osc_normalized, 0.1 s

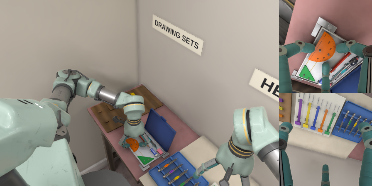R 482 9 895, 0 0 -100, 0 100 0, 142, tips 0 -82 147, 71 41 147, -71 41 147. L 339 370 683, -3 -1 -100, 33 94 -2, 48, tips 0 32 133, 28 -16 134, -28 -15 133. Base. Camera 139 -168 1505, 29 68 -67, 91 -41 -2

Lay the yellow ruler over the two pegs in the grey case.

[0.000, 0.000, 0.000, 0.000, 0.000, 0.000, -1.00, 0.000, 0.000, 0.000, 0.000, 0.000, 0.000, 0.000, 0.000, 0.000, 0.001, 0.009, 0.031, 0.000, 0.000, 0.000, 0.44, 0.000, 0.000, 0.000, 0.000, 0.000, 0.000, 0.000, 0.000, 0.000, 0.000, 0.000, 0.000]
